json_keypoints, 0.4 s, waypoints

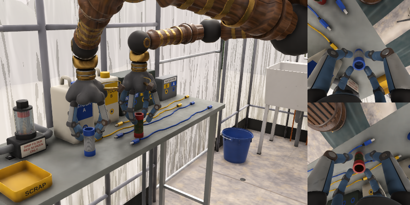R 598 241 82, 0 0 -100, 96 26 0, 58, tips 0 -39 179, 39 0 179, 0 39 179, -39 0 179. L 628 465 83, 0 0 -100, -100 -9 0, 57, tips 0 39 179, 38 0 179, 0 -38 179, -38 0 179. Base. Camera -87 1067 462, 57 -77 -29, -80 -60 2
{"right": {"points": [598.0, 240.8, 201.7, 560.0, 230.3, 81.8, 635.1, 250.8, 81.5], "thumb": [0.0, -38.8, 179.0], "index": [38.7, 0.0, 178.9], "middle": [0.0, 38.7, 178.9], "ring": [-38.7, 0.0, 178.9]}, "left": {"points": [628.3, 464.7, 203.0, 589.7, 461.0, 83.1, 666.8, 468.0, 83.0], "thumb": [0.0, 38.7, 178.6], "index": [38.3, 0.0, 178.8], "middle": [0.0, -38.3, 178.6], "ring": [-38.3, 0.0, 178.8]}, "base": [0.0, 0.0, 0.000]}

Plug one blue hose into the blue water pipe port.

{"right": {"points": [598.2, 240.9, 201.5, 572.1, 233.6, 81.6, 623.4, 247.7, 81.4], "thumb": [0.0, -25.6, 179.0], "index": [25.8, 0.0, 179.0], "middle": [0.0, 25.8, 179.0], "ring": [-25.8, 0.0, 179.0]}, "left": {"points": [628.0, 464.0, 202.8, 601.3, 461.4, 82.9, 654.6, 466.2, 82.8], "thumb": [0.0, 25.6, 178.7], "index": [25.5, 0.0, 178.9], "middle": [0.0, -25.7, 178.7], "ring": [-25.5, 0.0, 178.9]}}
